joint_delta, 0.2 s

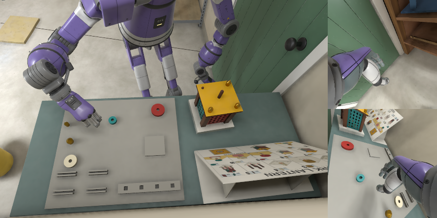R joints -6 38 49 125 77 -85 -32, 309 -400 930, 3 1 -100, 88 47 4, 29, tips 15 25 124, 24 69 126, 6 69 125, -10 41 66. L joints 31 35 -96 62 -17 -55 158, 168 302 471, -5 -6 -100, -64 -77 8, 40, tips 15 -19 124, 21 -74 125, 4 -74 125, -12 -75 122. Torso joints 449. Base. Camera 682 -299 1572, -41 22 -89, 43 90 2

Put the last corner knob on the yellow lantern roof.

R466485554431529493398501t500500501i500501500m500500500r500500500 L500500500500501500499501t500500500m500500500r500500500 B500500500
